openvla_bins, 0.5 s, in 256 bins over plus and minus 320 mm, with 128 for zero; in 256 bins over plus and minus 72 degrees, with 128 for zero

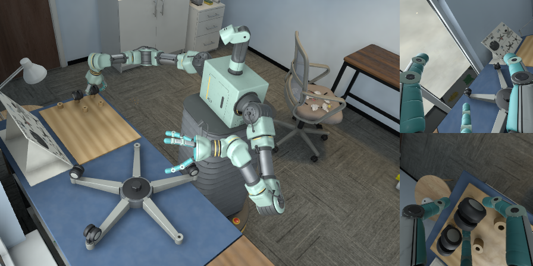R -607 -254 1830, -36 47 80, 57 79 -21, 68, tips 0 -42 146, 36 21 147, -36 21 146. L -110 54 1137, -100 0 -7, -5 -64 77, 142, tips 0 82 147, 71 -41 147, -71 -41 147. Base. Camera 1172, 12 -74 -66

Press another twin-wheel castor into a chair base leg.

128 128 128 128 128 128 102 128 130 128 126 127 128 130 127 128 128 128 128 128 128 128 255 128 128 128 128 128 128 128 128 128 128 128 128
